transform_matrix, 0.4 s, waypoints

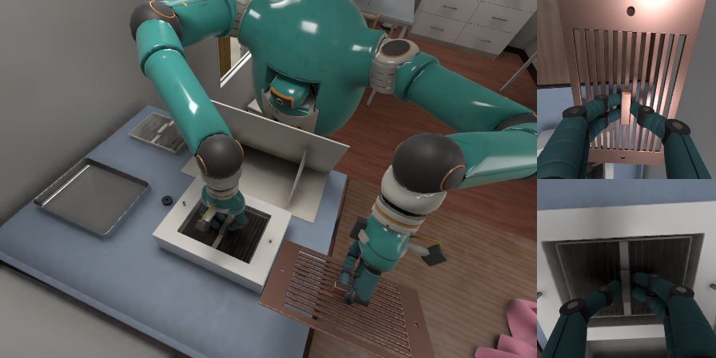R 560 28 71, -1 -1 -100, 7 -100 1, 14, tips 0 -16 145, 12 17 146, -12 15 147. L 615 306 190, 40 5 -91, 91 6 40, 8, tips 0 12 145, 12 -13 146, -12 -13 146. Base. Camera 784 192 606, -58 -20 -79, -44 89 10
right matrix: 0.998 0.070 -0.008 0.560 0.069 -0.998 -0.011 0.028 -0.009 0.010 -1.000 0.071; gripper: 0.014; thumb: 0.000 -0.016 0.145; index: 0.012 0.017 0.146; middle: -0.012 0.015 0.147
left matrix: -0.076 0.913 0.400 0.615 0.997 0.060 0.051 0.306 0.023 0.403 -0.915 0.190; gripper: 0.008; thumb: 0.000 0.012 0.145; index: 0.012 -0.013 0.146; middle: -0.012 -0.013 0.146
base: 0.000 0.000 0.000

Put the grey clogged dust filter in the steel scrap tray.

right matrix: 0.998 0.070 -0.007 0.560 0.070 -0.998 -0.011 0.028 -0.008 0.010 -1.000 0.071; gripper: 0.009; thumb: 0.000 -0.015 0.146; index: 0.012 0.010 0.147; middle: -0.012 0.013 0.146
left matrix: -0.076 0.913 0.401 0.615 0.997 0.060 0.051 0.306 0.023 0.404 -0.915 0.191; gripper: 0.000; thumb: 0.000 -0.011 0.133; index: 0.012 0.007 0.137; middle: -0.012 0.007 0.137
